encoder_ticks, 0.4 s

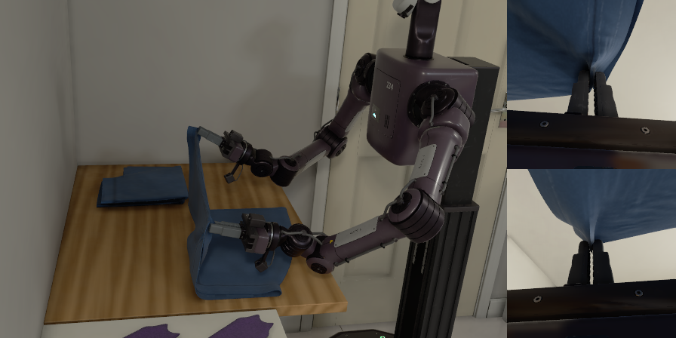R joints 13 25 -46 98 52 9 20, 611 -152 275, 88 -1 48, 1 100 1, 3. L joints 45 47 -98 89 73 -20 53, 625 235 169, 98 -1 22, 1 100 0, 6. Torso joints 739. Base. Camera 811 1460 813, -20 -91 -37, -98 19 6
2198,2337,1524,3166,2642,2151,2273,3,2556,2581,938,3056,2873,1816,2651,6,739,0,0,2048

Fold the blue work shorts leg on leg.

2192,2339,1522,3172,2645,2150,2270,3,2554,2583,938,3061,2874,1814,2650,7,739,0,0,2048
